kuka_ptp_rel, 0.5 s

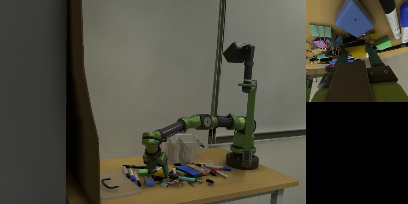R joints -53 77 12 26 -80 137 -80, 339 386 33, -4 -56 -82, 100 -6 0, 62. Camera -82 1739 545, 32 -94 -13, -94 -33 4

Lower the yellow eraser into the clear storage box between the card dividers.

PTP_REL {A1 -1.31, A2 4.20, A3 -2.69, A4 -7.53, A5 -2.00, A6 5.16, A7 -5.79}
